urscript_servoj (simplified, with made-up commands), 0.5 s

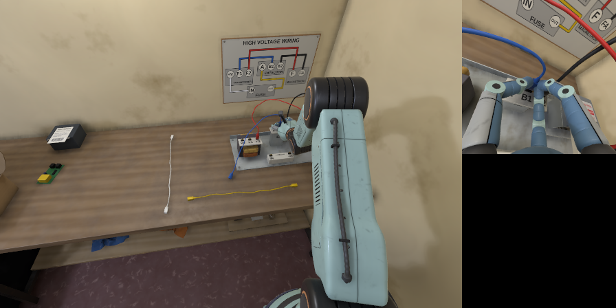R joints 42 51 95 -18 -42 105, 573 -474 137, 81 -47 -36, -50 -86 -1, 3, tips 0 -19 144, 4 2 146, -5 2 147. Torso joints 289. Base. Head -33 45. Camera 37 167 742, 59 -39 -71, -55 -83 0
servoj([0.7253, 0.8918, 1.6566, -0.3206, -0.7312, 1.8245])
rq_move(249)
set_thumb([0.000, -0.019, 0.144])
set_index([0.004, 0.002, 0.146])
set_middle([-0.005, 0.002, 0.147])
set_torso([0.289])
set_base([0.000, 0.000, 0.0000])
set_head([-0.5840, 0.7891])

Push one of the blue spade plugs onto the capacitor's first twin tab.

servoj([0.7141, 0.9126, 1.6388, -0.2865, -0.7035, 1.8007])
rq_move(160)
set_thumb([0.000, 0.016, 0.119])
set_index([-0.038, -0.022, 0.093])
set_middle([0.038, -0.023, 0.091])
set_base([0.000, 0.000, -0.0001])
set_head([-0.5823, 0.7892])
